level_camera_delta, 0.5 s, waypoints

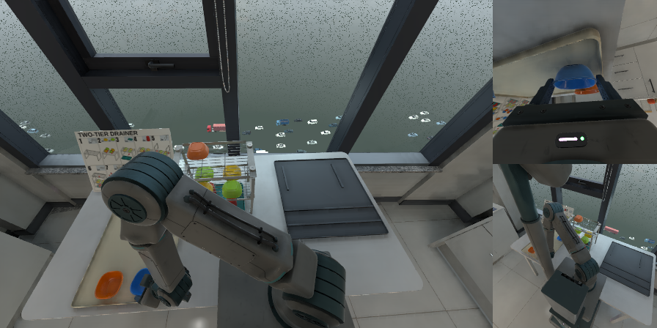R -345 752 116, -69 71 15, -22 0 -98, 82. Base. Camera 790, 0 75 66, 100 0 0

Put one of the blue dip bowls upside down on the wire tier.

R500486500499501500497 B500500500
